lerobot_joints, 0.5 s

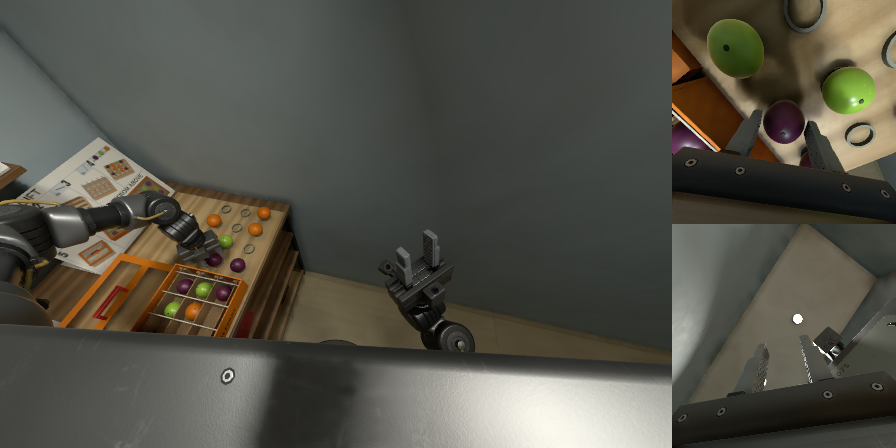R joints -21 -1 -8 129 -34 53 -6, 286 -109 482, 18 30 94, -56 82 -15, 40. L joints 61 56 -98 84 -56 -12 -30, 442 463 47, 0 0 -100, 58 -82 0, 54. Torso joints 898. Base. Camera 121 4 781, 56 3 -83, 5 -100 0
{"right_j1.pos": -20.6, "right_j2.pos": -1.4, "right_j3.pos": -8.3, "right_j4.pos": 128.9, "right_j5.pos": -34.4, "right_j6.pos": 53.1, "right_j7.pos": -5.8, "right_grip.pos": 37, "left_j1.pos": 60.9, "left_j2.pos": 56.2, "left_j3.pos": -97.9, "left_j4.pos": 84.0, "left_j5.pos": -56.1, "left_j6.pos": -12.3, "left_j7.pos": -29.5, "left_grip.pos": 49, "t1.pos": 897.8, "forward.pos": 0.0, "left.pos": 0.0, "turn_left.pos": 0.0}

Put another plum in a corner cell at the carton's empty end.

{"right_j1.pos": -20.7, "right_j2.pos": -1.4, "right_j3.pos": -8.3, "right_j4.pos": 129.0, "right_j5.pos": -34.4, "right_j6.pos": 53.2, "right_j7.pos": -5.8, "right_grip.pos": 37, "left_j1.pos": 63.0, "left_j2.pos": 57.9, "left_j3.pos": -97.1, "left_j4.pos": 87.7, "left_j5.pos": -59.2, "left_j6.pos": -12.7, "left_j7.pos": -27.5, "left_grip.pos": 37, "t1.pos": 897.9, "forward.pos": -0.2, "left.pos": 0.0, "turn_left.pos": 0.0}
